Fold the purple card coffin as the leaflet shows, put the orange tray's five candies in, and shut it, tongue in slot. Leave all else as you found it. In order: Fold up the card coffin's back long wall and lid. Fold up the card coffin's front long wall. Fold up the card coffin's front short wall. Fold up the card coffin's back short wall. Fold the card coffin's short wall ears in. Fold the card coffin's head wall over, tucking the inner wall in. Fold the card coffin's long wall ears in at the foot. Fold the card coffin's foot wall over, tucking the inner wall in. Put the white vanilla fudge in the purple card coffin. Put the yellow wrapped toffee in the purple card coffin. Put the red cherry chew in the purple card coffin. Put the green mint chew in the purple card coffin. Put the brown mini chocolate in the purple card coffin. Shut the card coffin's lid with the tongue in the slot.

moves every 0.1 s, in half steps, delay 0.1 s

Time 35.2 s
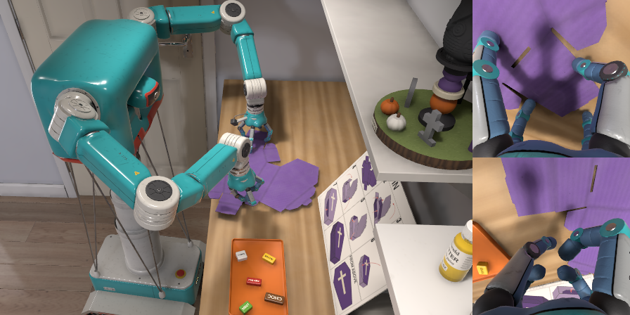C541 R510732468518598506584482551006t500500623i519500591m500520590r481500591e456671409 L520745557504600497404504527067t500541622i577500621m500460621r424500621e499653618

R544502462497408479500e484486482 L496484501495500485500
R545502463497410479500 L497488500495500488500
R542504469499414480500
R538510477498424483500
R531526497498450489500
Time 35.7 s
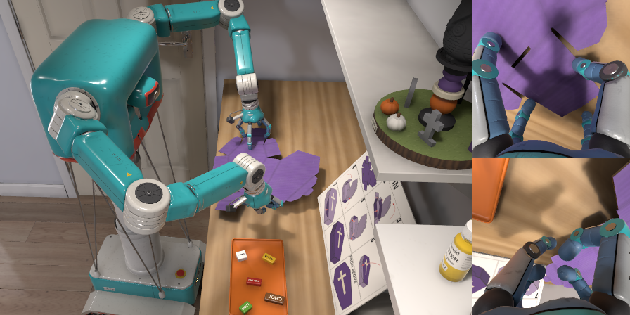C541 R523733459524594524514472595006t500500623i519500591m500520590r481500591e452669404 L520742558514599493405516526067t500541622i576500621m500460621r424500621e498651622

R522538516499474493500
R513536521
R507526518
R501514510
hold
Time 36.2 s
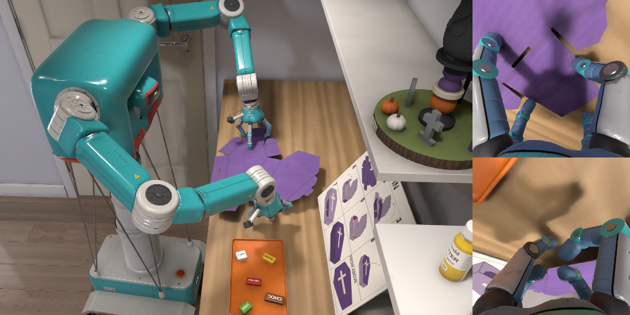C541 R529742461523593529488473595006t500500623i519500591m500520590r481500591e456675410 L520742558514599493405516526067t500541622i576500621m500460621r424500621e498651622

hold
hold
hold
hold
hold
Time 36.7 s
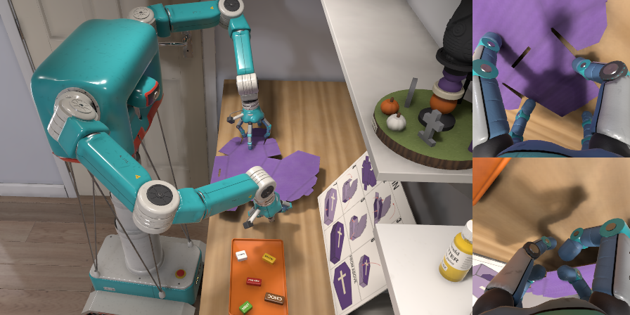C541 R529742462524593529489473596006t500500623i519500591m500520590r481500591e456675410 L520742558514599493405516526067t500541622i576500621m500460621r424500621e498651622

R497496500
hold
hold
hold
R502504506
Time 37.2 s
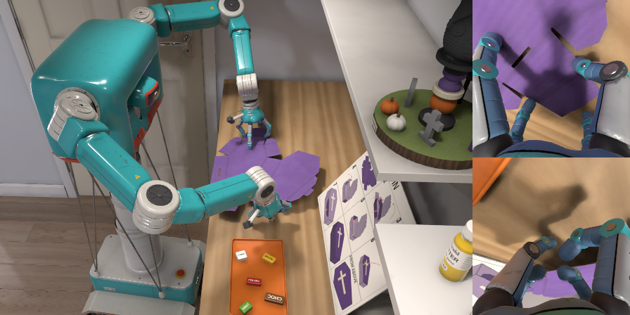C541 R529742462524593529489473596006t500500623i519500591m500520590r481500591e456675410 L520742558514599493405516526067t500541622i576500621m500460621r424500621e498651622

R507510515500498500500
R511512525
R515508532
R516504537
R516500537
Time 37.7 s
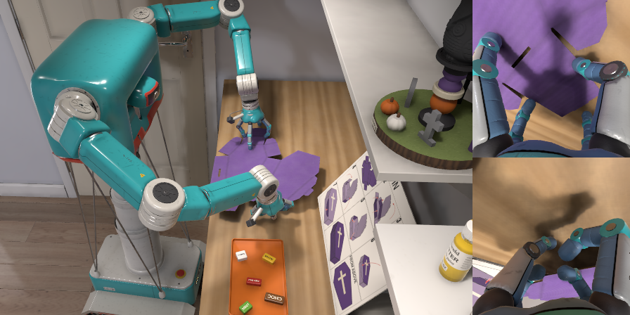C541 R532745467523593530488473595006t500500623i519500591m500520590r481500591e459677414 L520742558514599493405516526067t500541622i576500621m500460621r424500621e498651622

R512498529 L497500500501500502500
R508498522 L497506500504500505500
R504498510 L499512498508500506500
R500496503 L500516500511500509500
R497484500506500495500 L500516500509500511500
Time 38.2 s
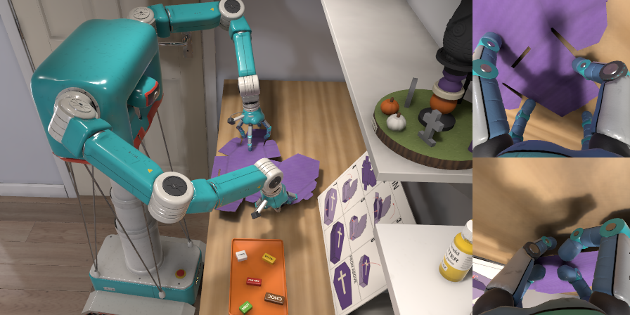C541 R535745473523593529488473595006t500500623i519500591m500520590r481500591e463678420 L519744557511599496404511527067t500541622i576500621m500460621r424500621e499652619

R494470502512500490500 L499516498509500511500e506510473
R487454503520500483500e470492457 L497516500509500508500e506508473
R481440506526500478500e458492446 L496516498508500503500
R472436511526500478500t500501500e453494446 L494516500506500500500
R464440513521498482500e457494453
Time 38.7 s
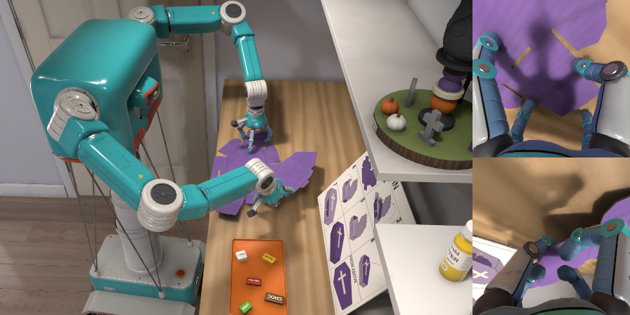C541 R533736475534584542484462591007t500499624i519500591m500520590r481500591e456677411 L520746557501600502404500527067t500541622i577500621m500460621r424500621e500653614

R459446517514494485500t500503499e464488462
R453452522504488486500t500504498 L496514501
R449460526493480482500t500504498
R444466527484470479500t500504498
R441476527480464477500t500504498
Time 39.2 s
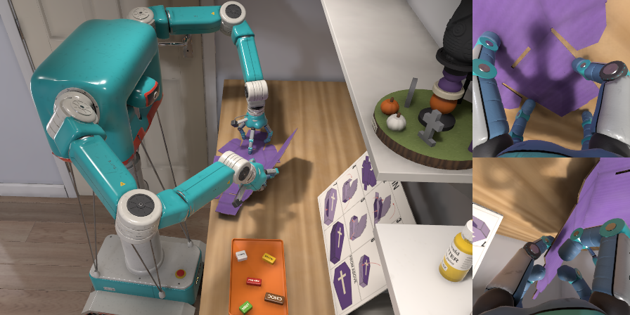C541 R521723480543574552469458585007t500499624i519500591m500520590r481500591e447674402 L520746557500600502404500527067t500541622i577500621m500460621r424500621e500654614

R440484528478460474500
R438496530476458473500
R438504530477458470500
R438514530478460472500
R441520527478460474500t500501499
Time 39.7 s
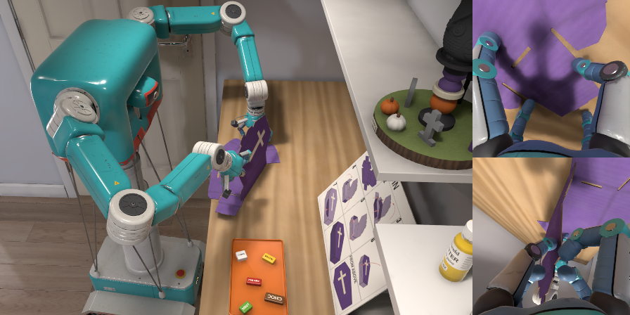C541 R504720488542574552432488572005t500501623i519500591m500520590r481500591e444671399 L520746557500600502404500528067t500541622i577500621m500460621r424500621e500654614

R455520521482468479500
R469516516487478485500t500500499
R484510509493488492500
R494502502497496497500
hold
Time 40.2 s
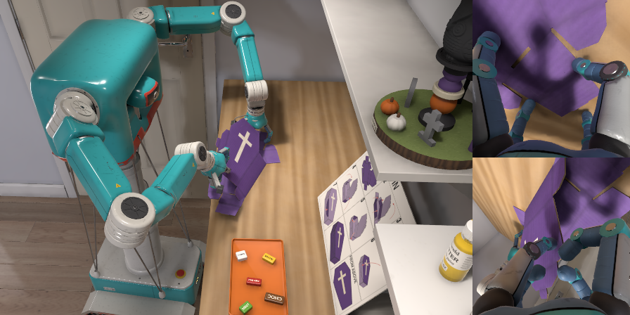C541 R493725493542574552416511553005t500501622i519500591m500520590r481500591e444674399 L520746557500600502404500528067t500541622i577500621m500460621r424500621e500654614

hold
Rt500501500
hold
R503500500
hold
hold
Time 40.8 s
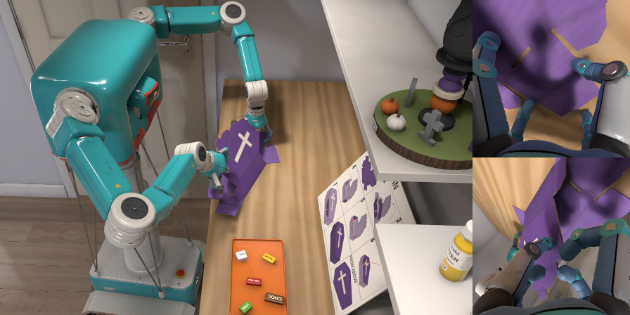C541 R493725493542574552416511552005t500501623i519500591m500520590r481500591e444674399 L520746557500600502404500528067t500541622i577500621m500460621r424500621e500654614

hold
R515492493507512508500t500499500
R532484482514524517500
R550476472522538526500t500499501
R562474465529550533500
R568484457529552536500
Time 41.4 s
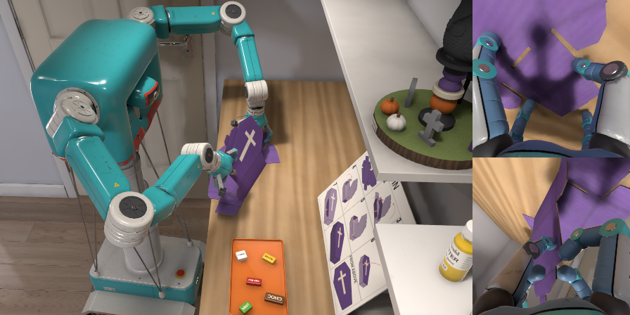C541 R500722490542574552425496566006t500500623i519500591m500520590r481500591e444672398 L520746557500600502404500528067t500541622i577500621m500460621r424500621e500654614

R566496451527550535500
R552504441526546530500
R534510433522540526500
R505512432514534522500 L496512501503498497500
R473512447507534520500 L496508501500498500500
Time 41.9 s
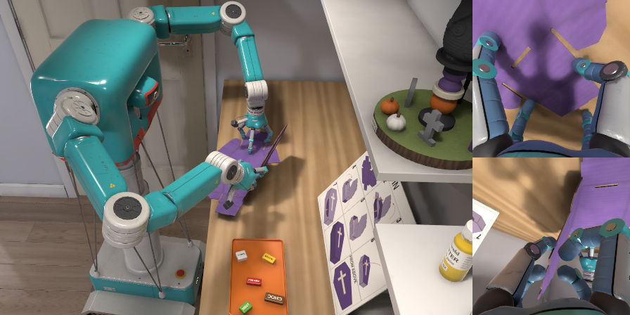C541 R515722475543574551468459586006t500500624i519500591m500520590r481500591e441672397 L520746557500600502404500528067t500541622i577500621m500460621r424500621e500654614

R440510483498540523500e470502484 L497502503497498503500
R418504521491546526500e493514501 L497494503495500504500
R409500539487552527500 L498486504499500511500
R409500545485554529500 L501480502502498517500
R410502546487554527500 L502482499503498516500
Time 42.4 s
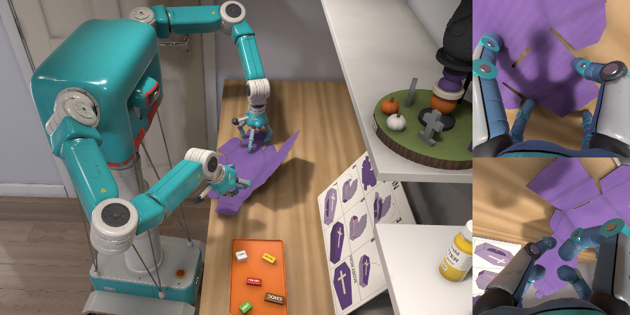C541 R501724471542584535508458591006t500500624i519500591m500520590r481500591e437673395 L519746557497600499404497527067t500541622i576500621m500460621r424500621e500654616

R413504549488554526500 L502486499502500511500
R433508561494548518500 L500490500
R456512575501540510500
R472518590508536503500
R485520598511534498500
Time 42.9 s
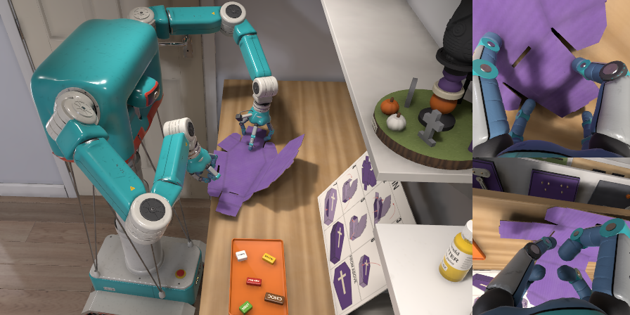C541 R479727487533594509559472576006t500500624i519500591m500520590r481500591e452686411 L520742557486599501405486527067t500541622i576500621m500460621r424500621e500654615

R489522600512534495500
R489522600510532494500
R489522597512532492500
R491524593513530494500
R494534569510522496500e497528566
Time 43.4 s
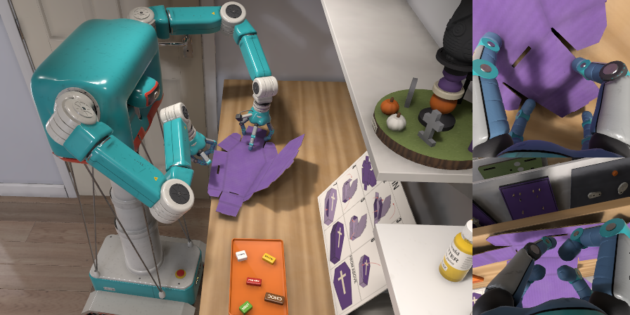C541 R476733514539592507578463551006t500500624i519500591m500520590r481500591e459702440 L520742557486599501405487527067t500541622i576500621m500460621r424500621e500654615

R500542540506512498500e493518535
R504538517
R504530505
R502516499500500500500
hold
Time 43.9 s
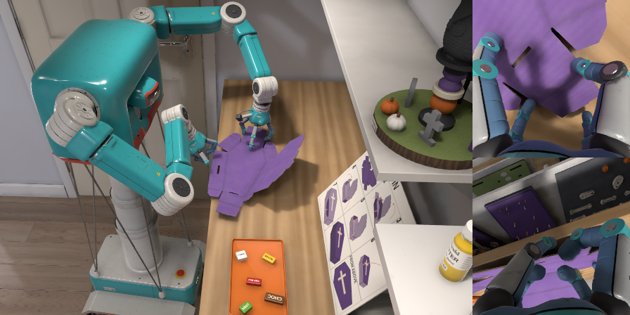C541 R477743525542591507582459540006t500500624i520500591m500520590r481500591e458707450 L520742557486599501405487527067t500541622i576500621m500460621r424500621e500654615

hold
hold
R498498501
hold
R503498500
R514500498
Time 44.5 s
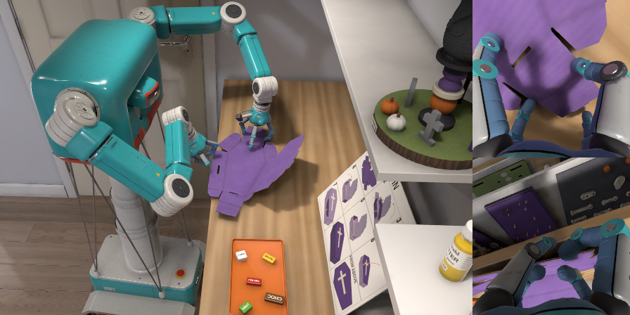C541 R477744525542591507582459540006t500500624i520500591m500520590r481500591e457707450 L520742557486599501405487527067t500541622i576500621m500460621r424500621e500654615

R523504499 L497500500
R524504497 L497504500500500497500
R519502497 L496508501502500493500
L496512501504500489500
R503494500 L494514500504500486500
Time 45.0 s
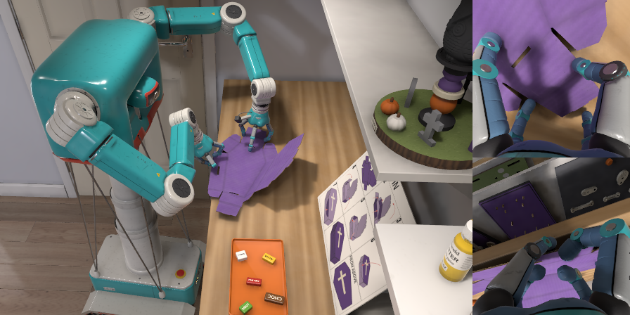C541 R482745524542591507582459540006t500500624i520500591m500520590r481500591e458706449 L519744558490599502404490527067t500541622i576500621m500460621r424500621e500655615

R506486500 L494514500501500486500
R511476501t500501499 L494514500501502489500
R521466500 L494516502503502492500
R530466498 L494516502506500495500
R536474495t500505497
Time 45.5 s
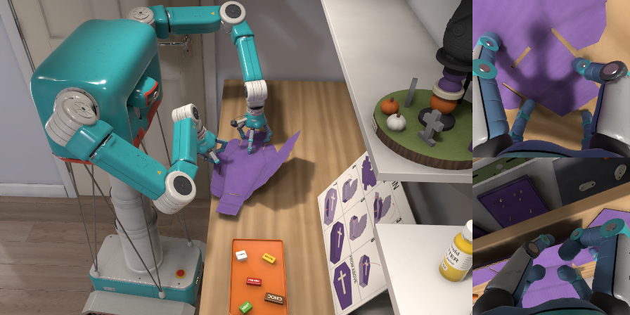C541 R486740524542591507582459540010t500496625i520500591m500520590r481500591e460704449 L519746557500600502404500526067t500541622i576500621m500460621r424500621e500654615

R540482497t500506496 L496516501504502499500
R544492496t500506496
R540500497t500506497
R533504498
R521504497
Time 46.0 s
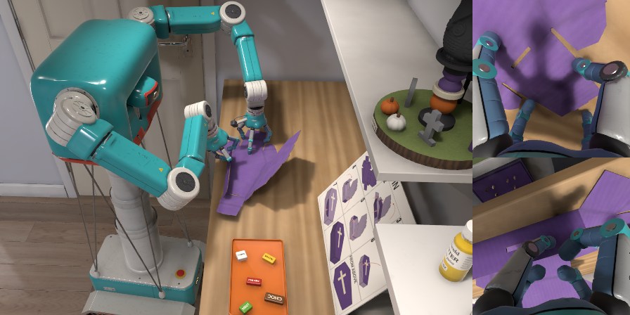C541 R496738523542591507582459540007t500499623i520500591m500520590r481500591e463701449 L519746557500600502404500526067t500541622i577500621m500460621r424500621e500654615

Rt500504498
hold
hold
R489496499500498500500t500501500
R475494498500496500500
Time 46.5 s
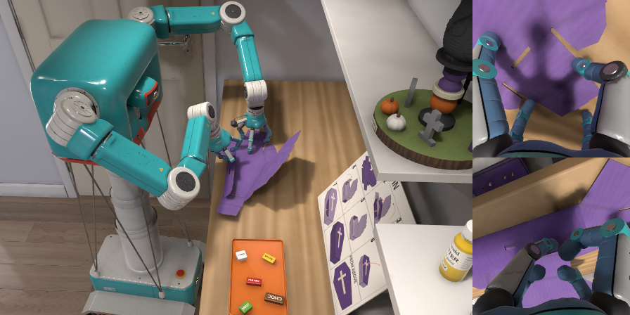C541 R497738523542591507582459540003t500503622i520500591m500520590r481500591e463700449 L519746557500600502404500526067t500541622i577500621m500460621r424500621e500654615

R457492500t500499501e496502493
R445488498
R449476484501504504500
R459468464501512510500t500498501 L496514501
R479466439502520517500e506474455 L496512501503502497500
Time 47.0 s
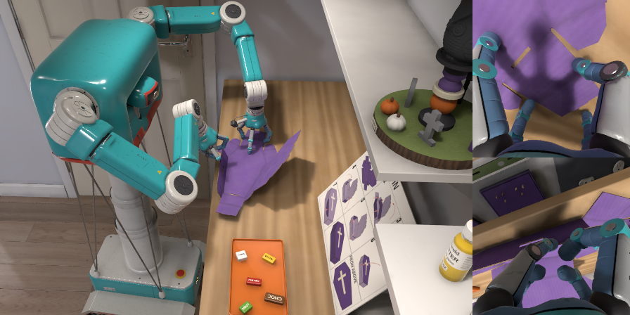C541 R485734520540591507583460539004t500502622i520500591m500520590r481500591e461701446 L519746557500600502404500526067t500541622i577500621m500460621r424500621e500654614

R493468419503526521500t500498501e517442425 L496510501502502499500
R505468408504530523500e513426412 L496504501
R508474408504532523500e502426414 L494498500506500498500
R522488415504536523500e487450427 L495490497515500495500
R537506420504538523500e476480444 L495484494520500493500
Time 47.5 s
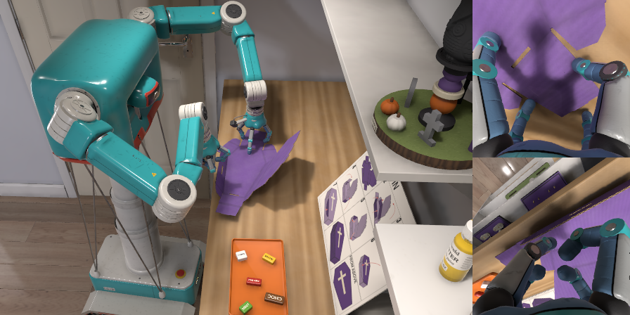C541 R484727497522597502596478514006t500500623i520500591m500520590r481500591e463687428 L519746557501600504404500526067t500541622i576500621m500460621r424500621e500653614

R549520423503540524500 L495482491523500493500
R555524426501542523500 L496482490526500493500e505480445
R545522442502534517500 L496482490527500492500
R530516458502524511500 L495482488527500492500
R516506478501512507500 L495486488522500494500
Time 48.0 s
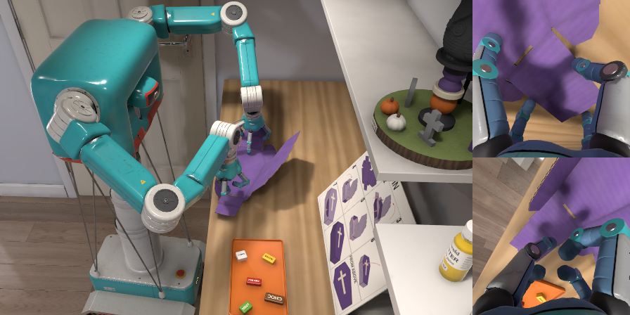C541 R497733479503600500598497479006t500500623i520500591m500520590r481500591e458685417 L518741555507596526404500527067t500541622i574500622m500460621r424500621e501649602

R505500493500504503500 L496490493517500496500
hold
hold
L498500501
hold
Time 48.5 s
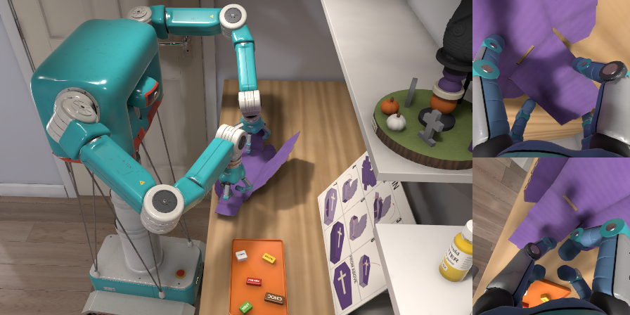C541 R498734477500600500597500475006t500500623i520500591m500520590r481500591e457685417 L518739554509593535404499527068t500541622i573500622m500460621r424500621e501648594

hold
hold
hold
R497496503
hold
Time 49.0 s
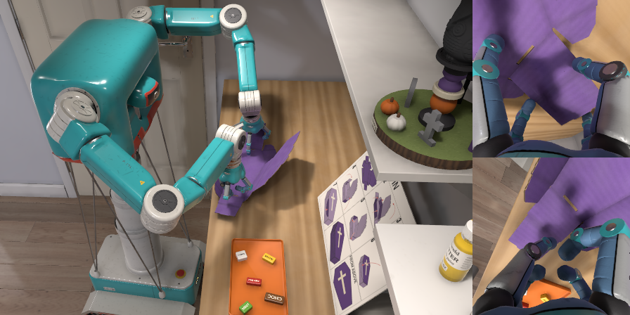C541 R498734477500600500597500475006t500500623i520500591m500520590r481500591e457685417 L518739554509593535404499527068t500541622i573500622m500460621r424500621e501648594

hold
hold
Lt500491498i501500500m500513497
L498502504499500498500t500499500i501500500m500500501
L500504506496500501500t500502501i500500499m500498502
L501502507493500501500t500503501i499500500m500497502
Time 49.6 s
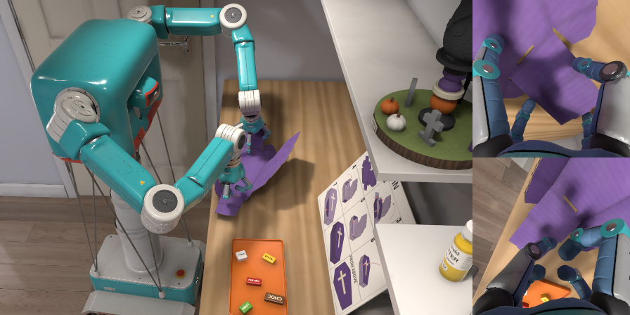C541 R498733477500600500597500475006t500500623i520500591m500520590r481500591e458685417 L518740554509594534404499527068t500541622i574500622m500460622r424500621e501648595

R500498500 L501492507491500502500t500505500i499500500m500495501
L498480507487500503500t500508500i506500498m500491501r494500497
L499468511476498505500t500509500i511500495m500490500r489500494
L502464514464498507500t500507500i515500492m500492500r485500491
L502470514463498506500i516500490
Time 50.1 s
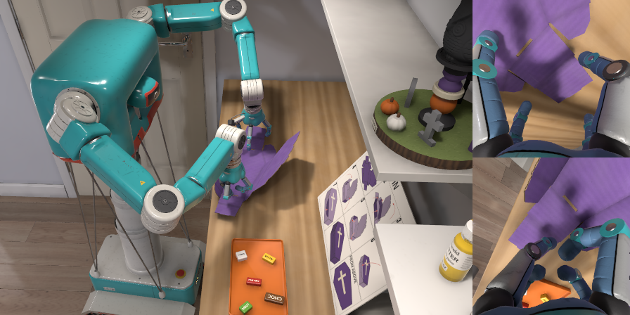C541 R498734477500600500597500475006t500500623i520500591m500520590r481500591e458685417 L518736556506597522403500526085t500550623i578500620m500451624r420500619e501646605

L499476511470498505500i512500492r492500495
L500484506483500504500i508500494r494500496
Li504500497r495500496
Li503500498
hold
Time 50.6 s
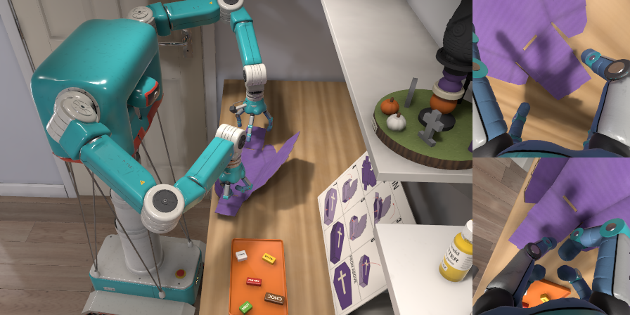C541 R498734477500600500597500475006t500500623i520500591m500520590r481500591e458685417 L518732557501600499403501525093t500553623i594500610m500447623r405500610e498645619

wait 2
Rt500496502i501500504m500500504r498500504
Rt500478506i514500520m500508518r486500520
Rt500458507i544500530m500528531r458500530
Rt500444501i564500519m500542528r433500516
Rt500452496i560500500m500544515r443500502
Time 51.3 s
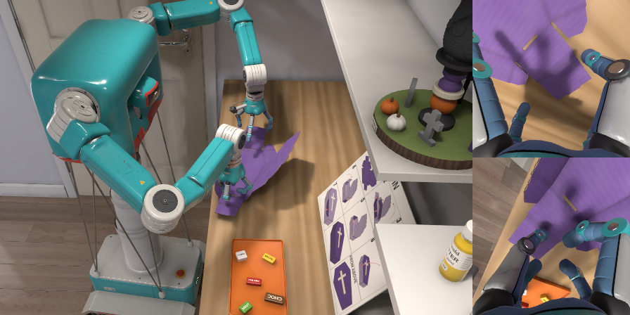C541 R498734477500600500597500475034t500480629i533500611m500528609r467500611e458685417 L518732557501600500403501525093t500553623i596500609m500447623r405500610e498645619

Rt500466492r464500490
Ri515500491m500514498r485500492
Ri508500494
Rm500502499r495500496
Rr496500497 Lt500496502i497500503m500501501r502500501
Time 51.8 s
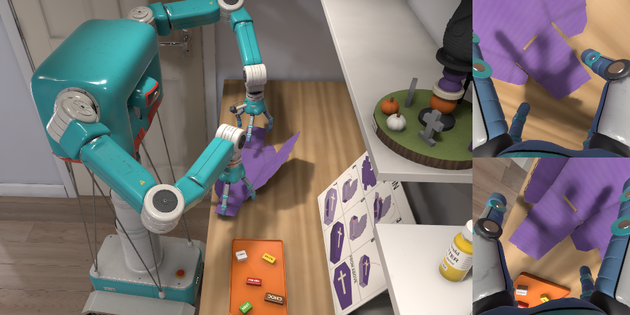C541 R498734477500600500597500475126t500428623i593500611m500572623r408500612e458685417 L518732557501600500403501525093t500553623i596500609m500447623r405500610e498645619

Lt500479505i483500512m500508504r514500510
Lt500458504i453500523m500522507r547500521
Lt500443494i434500520m500531506r563500518
Lt500443483i438500510m500528503
Lt500461482i461500502m500518501r529500502
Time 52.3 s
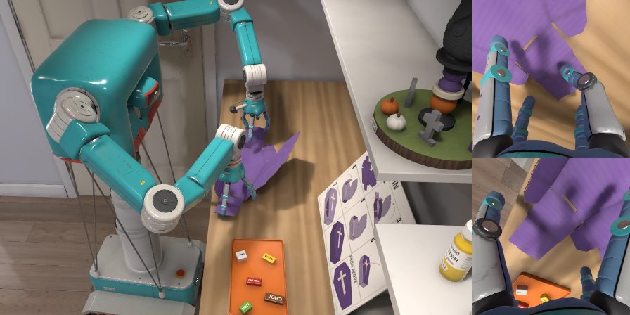C541 R498734477500600500597500475126t500427623i596500609m500573623r403500608e458685417 L518732557501600500403501525039t500515628i560500629m500462630r445500630e498645619

Lt500479486i481500498r518500498
Lt500495496i492500498m500505499r511500498
Lt500501501i492500493m500509493r511500492
Lt500508505i494500480m500510479r506500479
Lt500517509i499500467m500505465r501500466
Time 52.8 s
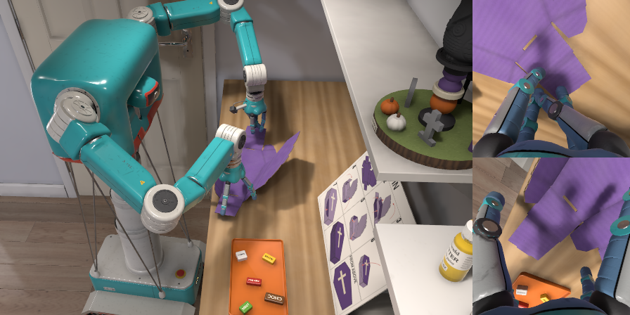C541 R498734477500600500597500475126t500427623i596500609m500573623r404500608e458685417 L518732557501600500403501525000t500482615i517500629m500478631r484500630e498645619

Lt500520510i503500467m500502467r493500468
Lt500518509i508500480m500506473r490500480
Lt500507502m500499487r494500491
Lt500502500i504500498m500497495r496500497
Li502500499m500498498
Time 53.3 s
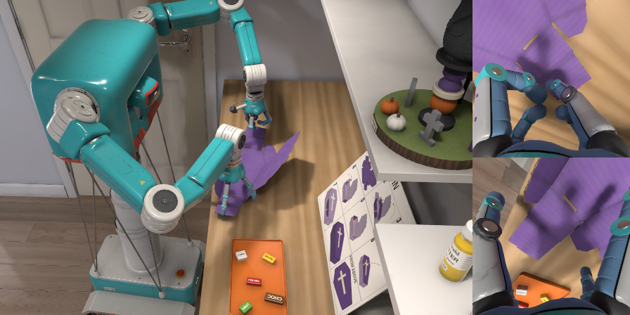C541 R498734477500600500597500475126t500427623i596500609m500573623r404500608e458685417 L518732557501600500403501525004t500500624i517500592m500482593r482500592e498645619

R497500500t500509500m500491500 L486498499497498497500t500501500
R497504500t500513500m500487500 L466498498495494491500t500499500e495486512
R497508500t500512500m500488500 L442496495490492485500t500499500e493484517
R497512500t500509500m500489500 L417496490483488478500
R498512501t500506500m500488500 L401496490481486475500
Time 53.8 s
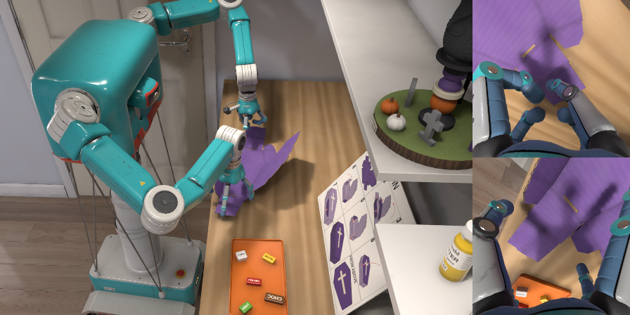C541 R498735477500600500597500475108t500439623i596500609m500561623r404500608e457686417 L512732557507600496403508521006t500500623i519500591m500480591r480500591e498643622

R498510501t500505500m500488500 L396498490479486476500
R500504500t500505500m500489500 L409496489480486477500
Rt500506500m500490498 L431494491484488482500
R497498500t500508500m500495500 L457496493491492489500
Rt500508500m500496498 L480498496496498495500e505508493
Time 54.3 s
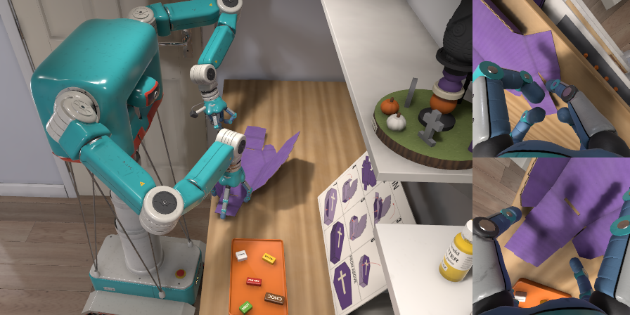C541 R498738477500600500597500475083t500448623i596500609m500545623r404500608e457687417 L488731554530594481405531506006t500500623i519500591m500480591r480500591e497650625

Rt500508498
Rt500499500m500494499
Rt500510499i498500502m500481495r502500502
Rt500505500i500500499m500496500r501500500
Rt500514497i498500501m500488497r502500502
